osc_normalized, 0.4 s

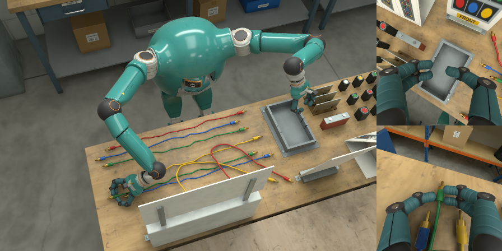R 574 -509 910, 2 -82 -57, -95 -19 24, 13, tips 0 -15 130, 12 14 131, -12 15 131. L 510 345 1093, 35 31 -89, 42 -89 -15, 22, tips 0 20 130, 12 -19 131, -12 -19 131. Base. Camera 1146 -378 2390, -47 16 -87, 31 95 0

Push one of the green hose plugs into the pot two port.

[0.000, -0.003, 0.001, 0.000, 0.000, 0.000, 0.89, 0.000, -0.009, 0.000, 0.000, -0.045, 0.001, 0.000, -0.002, 0.002, 0.000, 0.000, 0.000, 0.000, 0.000, 0.000, 0.65, 0.000, 0.000, 0.000, 0.000, 0.000, 0.000, 0.000, 0.000, 0.000, 0.000, 0.000, 0.000]
